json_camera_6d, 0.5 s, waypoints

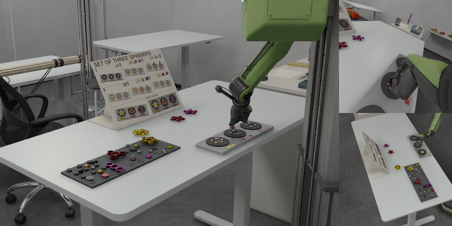R 248 51 1807, -22 87 43, 52 -27 81, 0, tips 17 36 106, 19 53 108, 7 44 67, -10 42 59. Camera 668, 0 -95 -32
{"arm": {"position": [0.248, 0.051, 1.807], "rotation": [-0.826, -0.406, 0.390, 0.517, -0.272, 0.812], "gripper": 0.000, "thumb": [0.017, 0.036, 0.106], "index": [0.019, 0.053, 0.108], "middle": [0.007, 0.044, 0.067], "ring": [-0.010, 0.042, 0.059]}}

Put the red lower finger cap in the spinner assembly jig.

{"arm": {"position": [0.258, 0.059, 1.812], "rotation": [-0.799, -0.425, 0.425, 0.561, -0.271, 0.782], "gripper": 0.000, "thumb": [0.018, 0.039, 0.105], "index": [0.020, 0.050, 0.106], "middle": [0.007, 0.044, 0.068], "ring": [-0.010, 0.042, 0.060]}}
